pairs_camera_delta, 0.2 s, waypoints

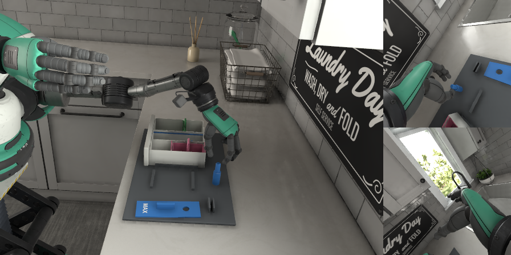R -160 -112 556, 90 3 44, 42 26 -87, 96, tips 15 -12 123, 21 106 124, 4 106 125, -13 107 122, -28 104 102. L 74 77 929, -8 87 48, -86 -30 41, 32, tips 15 -23 124, 24 -70 126, 6 -70 125, -10 -40 66, -22 -39 60. Base. Camera 1521, 7 -88 -47

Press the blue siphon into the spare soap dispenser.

R: position x=+0 y=+0 z=+0 | L: position x=+0 y=+0 z=+0 rotation rx=-0.2 ry=-0.1 rz=-0.1 grip=+1 thumb thumb_x=+0 thumb_y=+0 thumb_z=+0 ring ring_x=+0 ring_y=+0 ring_z=-1 little little_x=+1 little_y=+0 little_z=-1 | base forward=+0 left=+0 turn_left=+0.0
